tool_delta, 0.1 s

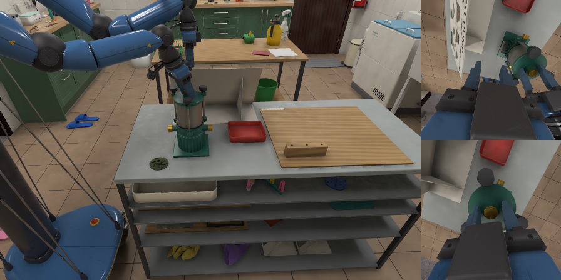R -88 426 877, 29 94 20, 56 0 -83, 49. L -86 360 1019, 0 100 -1, 14 -1 -99, 43. Base. Camera 682, -1 59 80, 100 1 0

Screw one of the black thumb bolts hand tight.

R501500501 L500500500 B500500500
